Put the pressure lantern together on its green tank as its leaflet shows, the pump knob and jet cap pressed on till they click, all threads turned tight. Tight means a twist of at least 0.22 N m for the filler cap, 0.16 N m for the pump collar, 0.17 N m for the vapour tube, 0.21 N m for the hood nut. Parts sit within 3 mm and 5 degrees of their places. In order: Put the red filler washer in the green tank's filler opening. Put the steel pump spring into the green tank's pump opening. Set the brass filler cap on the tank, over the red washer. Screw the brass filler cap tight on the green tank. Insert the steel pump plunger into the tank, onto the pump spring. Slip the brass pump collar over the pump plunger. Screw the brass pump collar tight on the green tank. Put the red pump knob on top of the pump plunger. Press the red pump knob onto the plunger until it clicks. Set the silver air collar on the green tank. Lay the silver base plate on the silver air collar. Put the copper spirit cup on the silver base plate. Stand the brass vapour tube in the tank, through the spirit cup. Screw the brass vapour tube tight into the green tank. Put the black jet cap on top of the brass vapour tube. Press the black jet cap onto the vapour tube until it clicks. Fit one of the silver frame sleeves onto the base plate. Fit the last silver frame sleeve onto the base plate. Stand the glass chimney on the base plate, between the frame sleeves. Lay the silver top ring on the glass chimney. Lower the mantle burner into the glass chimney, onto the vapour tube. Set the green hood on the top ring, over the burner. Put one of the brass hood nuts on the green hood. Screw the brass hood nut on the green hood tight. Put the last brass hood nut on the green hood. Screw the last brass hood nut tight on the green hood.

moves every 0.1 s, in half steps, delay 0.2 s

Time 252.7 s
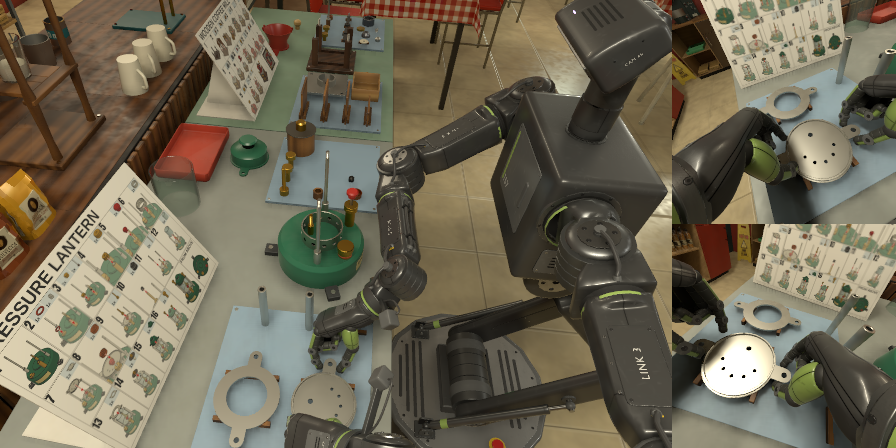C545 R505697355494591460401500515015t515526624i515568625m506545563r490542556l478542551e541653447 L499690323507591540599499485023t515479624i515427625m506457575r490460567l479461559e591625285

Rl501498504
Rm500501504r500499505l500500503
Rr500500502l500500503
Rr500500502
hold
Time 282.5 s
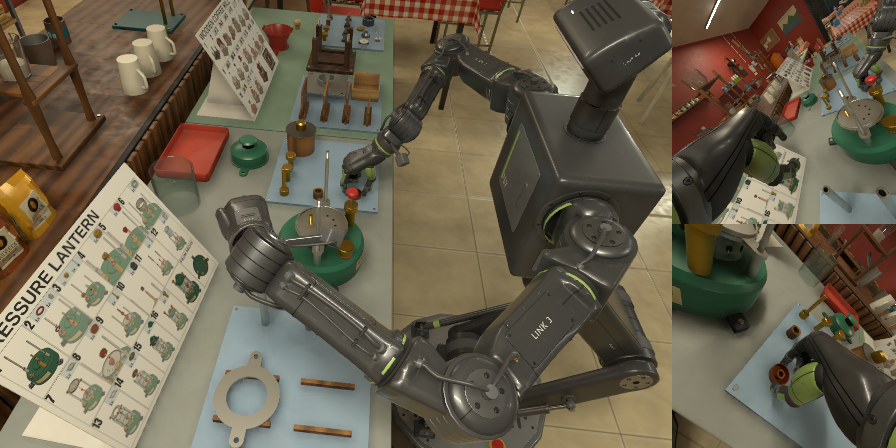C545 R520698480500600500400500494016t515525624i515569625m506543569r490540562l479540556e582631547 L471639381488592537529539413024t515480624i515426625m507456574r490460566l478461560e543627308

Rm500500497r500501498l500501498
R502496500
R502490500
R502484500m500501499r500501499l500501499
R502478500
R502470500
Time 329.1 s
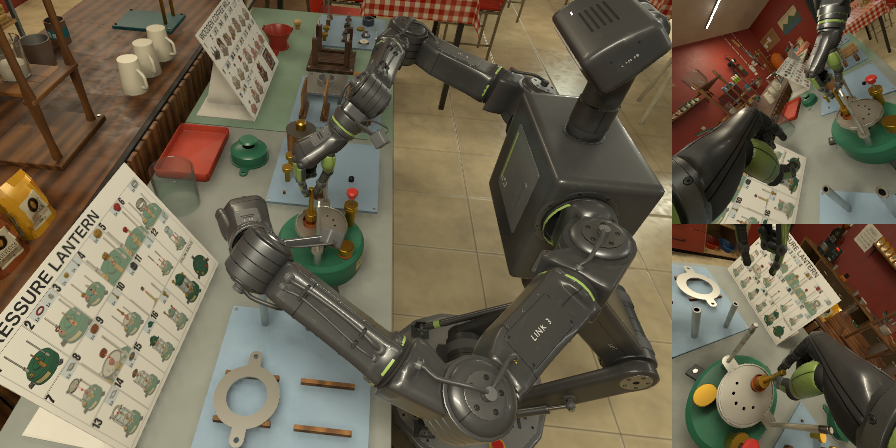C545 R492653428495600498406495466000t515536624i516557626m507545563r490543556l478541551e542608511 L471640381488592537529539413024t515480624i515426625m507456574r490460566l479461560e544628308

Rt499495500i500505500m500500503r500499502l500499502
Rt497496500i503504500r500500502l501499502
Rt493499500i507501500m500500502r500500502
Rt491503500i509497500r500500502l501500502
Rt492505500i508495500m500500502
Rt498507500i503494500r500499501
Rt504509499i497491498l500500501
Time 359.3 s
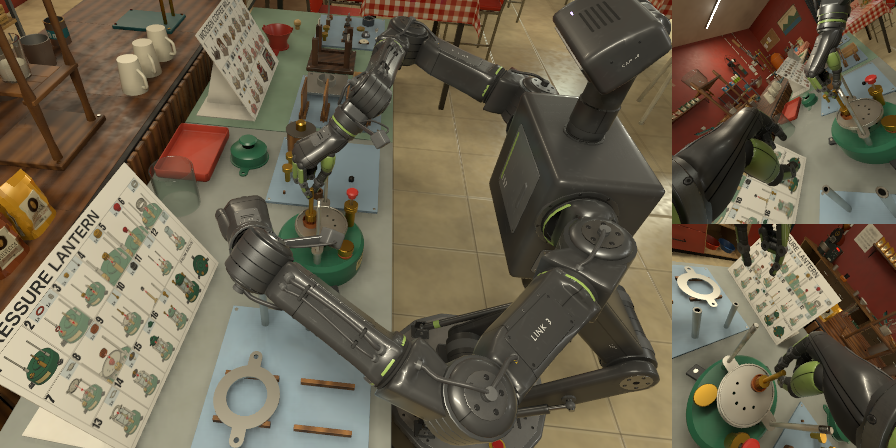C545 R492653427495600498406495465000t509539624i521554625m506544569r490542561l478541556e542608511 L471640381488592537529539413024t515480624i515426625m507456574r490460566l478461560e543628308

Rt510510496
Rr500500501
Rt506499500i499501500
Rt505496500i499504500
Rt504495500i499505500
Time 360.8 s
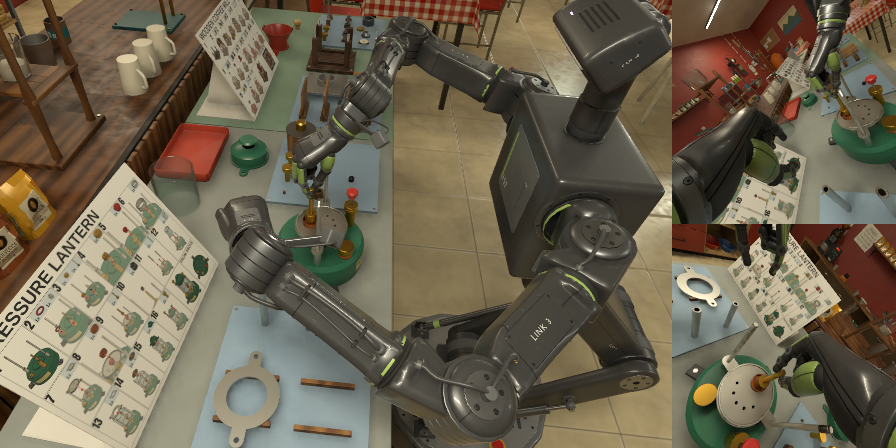C545 R492653428495600498406495466000t508541623i524552625m506545570r490542562l478541556e542608511 L471640381488592537529539413024t515480624i515426625m507456574r490460566l479461560e543628308

Rt509507498i497493497
Rt510507498
Rt510508497i497492496
hold
Rt510510496i497491496
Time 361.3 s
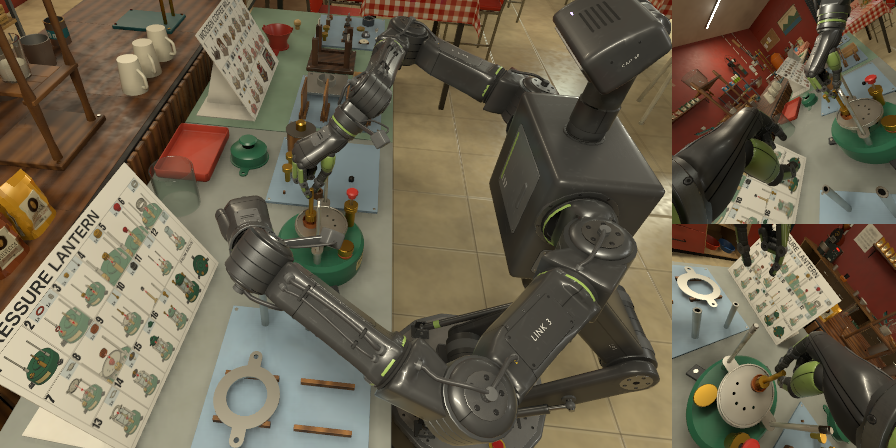C545 R492653427495600498406495465000t509539624i521554626m506545570r490542562l478541556e542608511 L471640381488592537529539413024t515480624i515426625m507456574r490460566l479461560e544628308

Ri499490496
Rt506499500i498501500
Rt505497500i499503500
Rt505495500i499505500
Rt501496500i501503500
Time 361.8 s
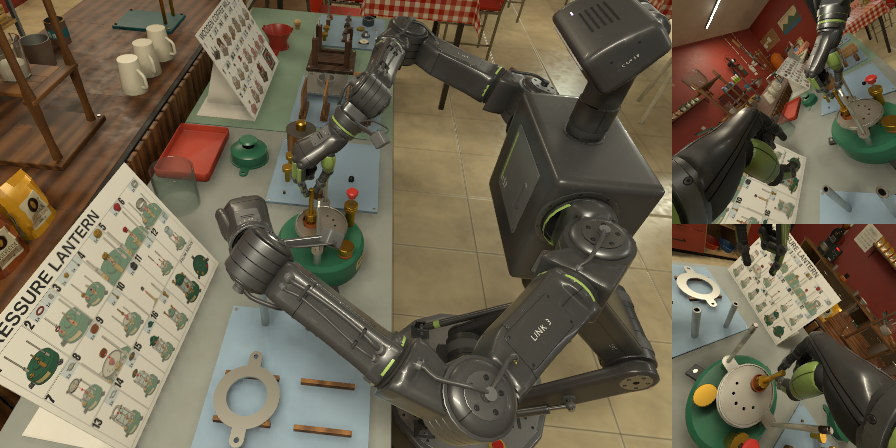C545 R492653428495600498406495465000t514536624i516557626m506545570r490542562l478541556e542608511 L471640381488592537529539413024t515480624i515426625m507456574r490460566l479461560e543628308

Rt495498500i505502500
Rt490502500i509498500
Rt489506500i510495500
Rt494507500i506494500
Rt501508500i500493499
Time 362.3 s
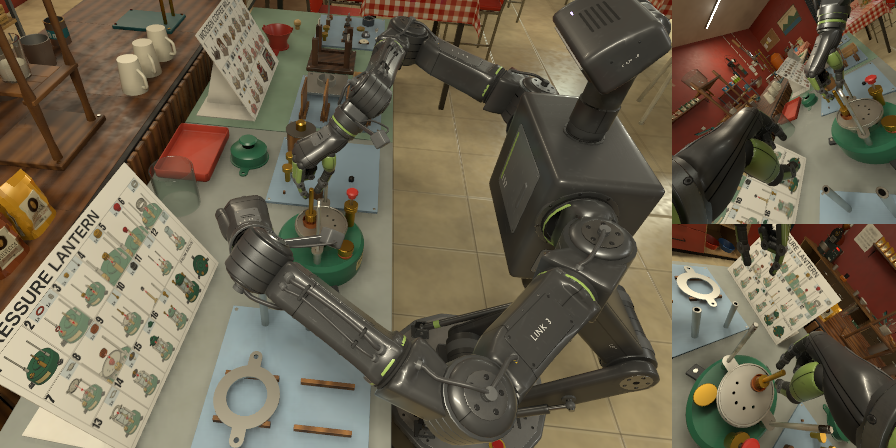C545 R492653428495600498406495466004t509533624i523560626m506545570r490542562l478541556e542608511 L471639381488592537529539413024t515480624i515426625m507456574r490460566l479461560e543628308

Rt507509498i495490497
Rt509510498i495489496
Rt509506499i496494498
hold
Rt509506498
Ri497493497
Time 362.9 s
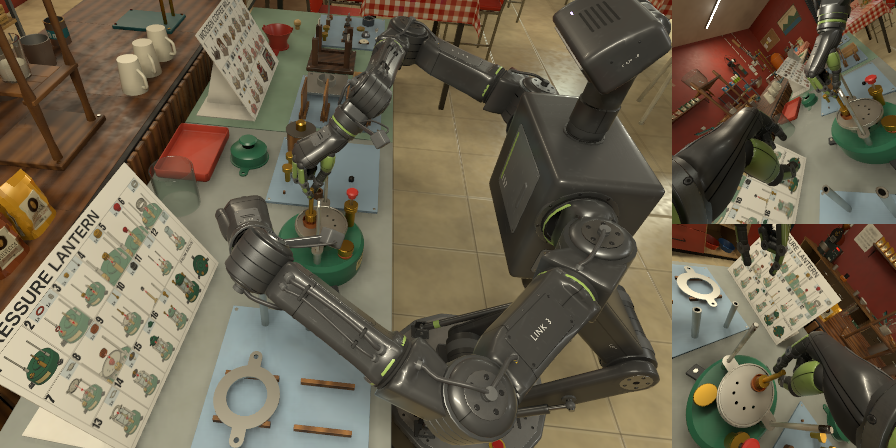C545 R492653428495600498406495466000t508540624i524552625m506545570r490542562l478541556e542608511 L471640381488592537529539413024t515480624i515426625m507456574r490460566l479461560e544628308

Rt510508497i497492496
Ri497492496
Rt510510496i497491496
hold
Rt509511496
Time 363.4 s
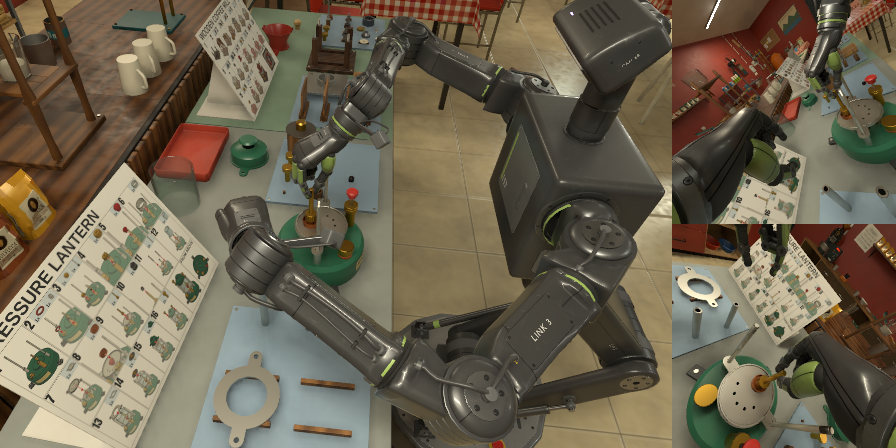C545 R492653427495600498406495465000t510538624i520555625m506545570r490542562l478541556e542608511 L471640381488592537529539413024t515480624i515426625m507456574r490460566l478461560e544628308

Rt505499500i499502500
Rt504496500i499505500
Rt503495500
Rt498497500i503503500
Rt492500500i507500500
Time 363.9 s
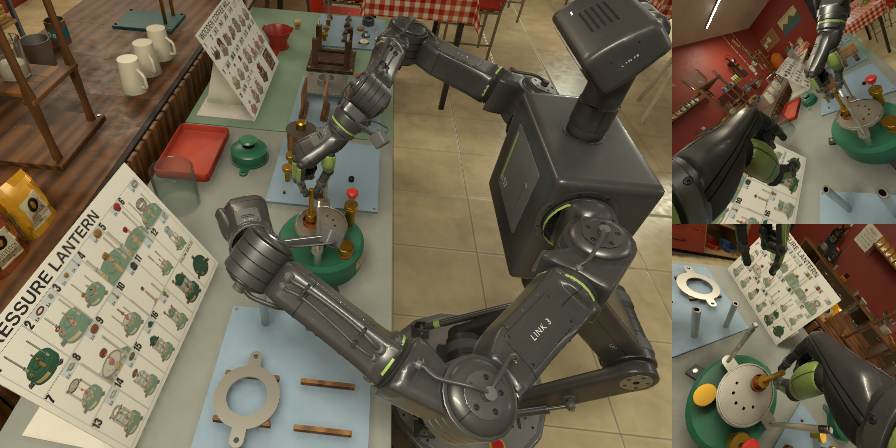C545 R492653428495600498406495466002t516535624i516559625m506545570r490542562l478541556e542608511 L471639381488592537529539413024t515480624i515426625m507456574r490460566l478461560e543628308

Rt489504500i510496500
Rt490506500i508495500
Rt498507499i503494499
Rt505509499i497491498
Rt510510498i495489497
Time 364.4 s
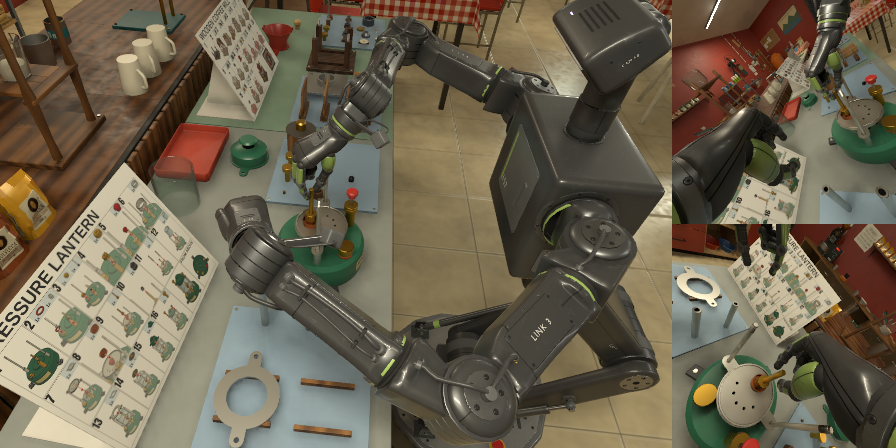C545 R492653428495600498406495466002t507534624i525558626m506545570r490542562l478541556e542608511 L471640381488592537529539413024t515480624i515426625m507456574r490460566l479461560e543628308

Rt510506499i496493498
hold
hold
Rt509507498i497493497
hold
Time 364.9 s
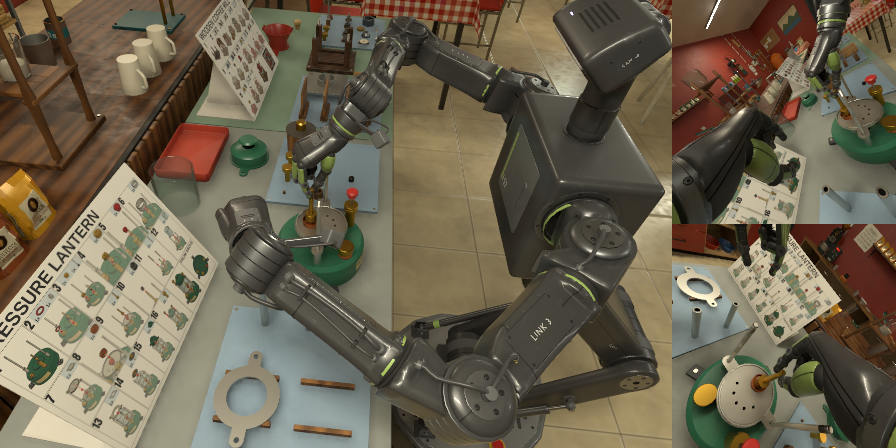C545 R492653428495600498406495465000t508540624i523553625m506545570r490542562l478541556e542608511 L471640381488592537529539413024t515480624i515426625m507456574r490460566l479461560e544628308

Rt510508497i496492496
hold
Rt510510496
Ri499490496
Rt506499500i498501500
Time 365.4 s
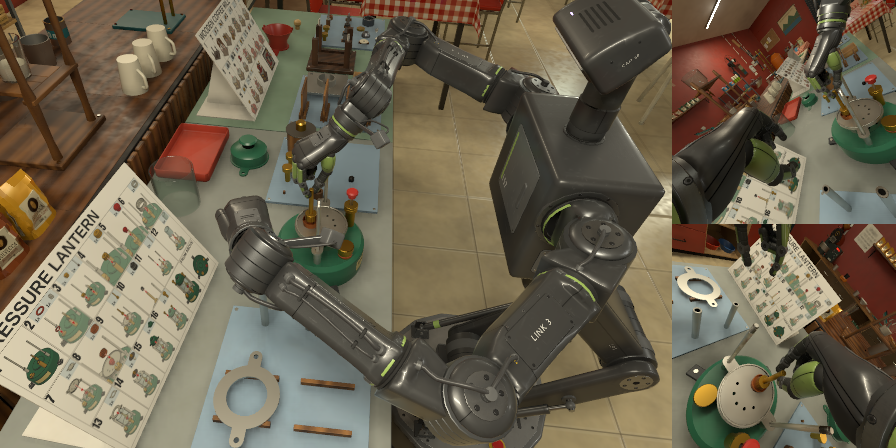C545 R492653427495600498406495465000t510538624i519555625m506545570r490542562l478541556e542608511 L471640381488592537529539413024t515480624i515426625m507456574r490460566l478461560e544628308

Rt505496500i498504500
Rt504495500i499505500
Rt500497500i501503500
Rt494499500i506501500
Rt490503500i510497500
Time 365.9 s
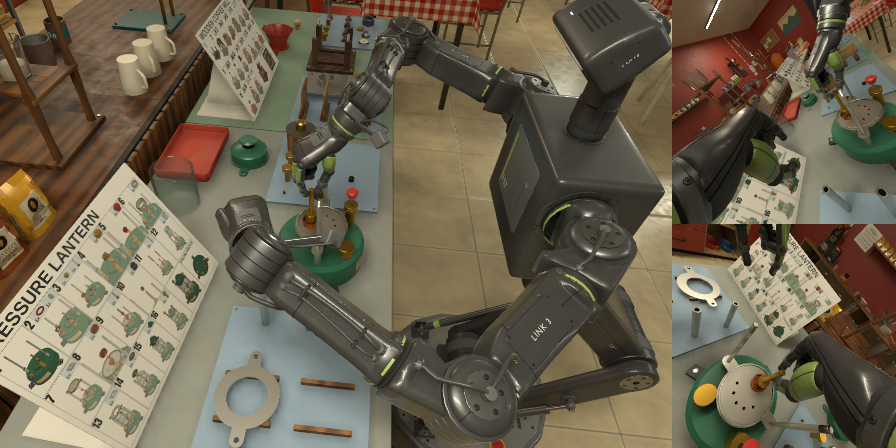C545 R492653428495600498406495466003t516534624i516559625m506545570r490542562l478541556e542608511 L471639381488592537529539413024t515480624i515426625m507456574r490460566l479461560e543628308

Rt489506500i509495500
Rt495507500i505494500
Rt502508499i499492498
Rt508510498i495490497
Rt509509498i495490497
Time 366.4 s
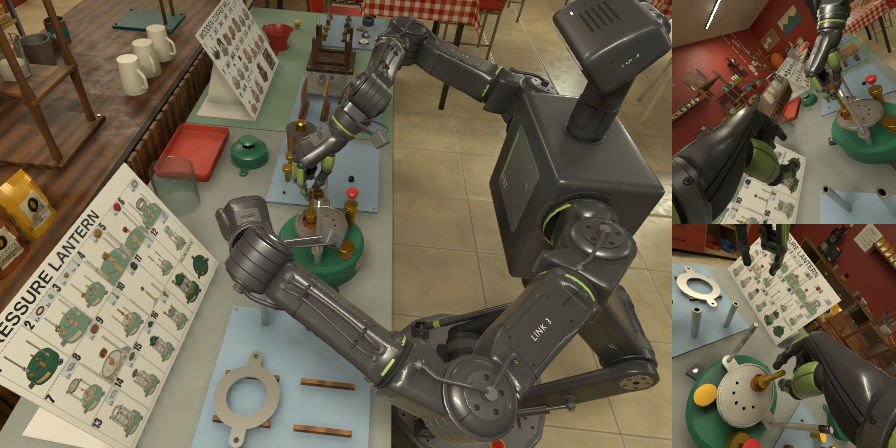C545 R492653428495600498406495466000t505537624i527556626m506545570r490542562l478541556e542608511 L471640381488592537529539413024t515480624i515426625m507456574r490460566l478461560e543628308

Rt509505499i496494498
hold
Rt509506498i497494497
Rt510507498
Rt510508497i497492496
